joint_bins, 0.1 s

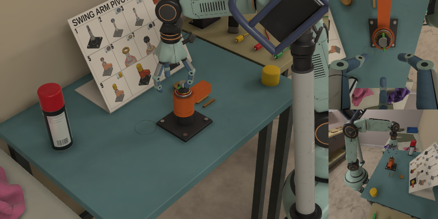R joints -33 5 86 -3 79 -117, 380 235 201, 0 4 -100, -86 50 2, 75, tips 0 -45 146, 40 23 146, -40 23 146. Torso joints 247. Base. Camera -506 1112 1104, 56 -53 -63, -72 -70 -5

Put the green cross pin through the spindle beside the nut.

128 128 129 128 128 128 131 128 130 126 126 127 126 130 127 126 128 128 128 128
